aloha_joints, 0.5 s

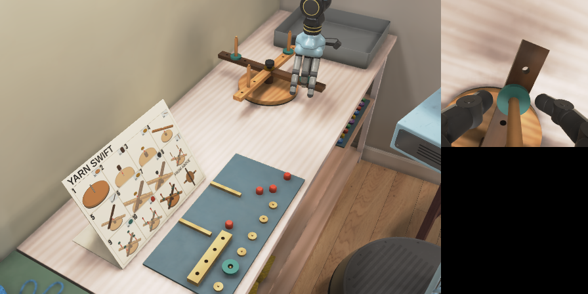R joints 22 44 19 113 -27 28 -105, 658 -73 107, 0 1 -100, -51 86 1, 53, tips 0 -39 176, 30 110 167, 0 36 178, -30 110 169. Torso joints 580. Base. Camera -171 1125 1006, 55 -52 -65, -69 -73 -1
[0.386, 0.764, 0.327, 1.964, -0.475, 0.492, -1.829, 0.35, 0.000, -0.039, 0.176, 0.030, 0.110, 0.167, 0.000, 0.036, 0.178, -0.030, 0.110, 0.169, 0.580, 0.000, 0.000, 0.000]

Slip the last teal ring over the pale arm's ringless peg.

[0.418, 0.702, 0.368, 1.972, -0.448, 0.549, -1.853, 0.36, 0.000, -0.041, 0.176, 0.030, 0.124, 0.158, 0.000, 0.038, 0.178, -0.030, 0.124, 0.158, 0.580, 0.000, 0.000, 0.000]
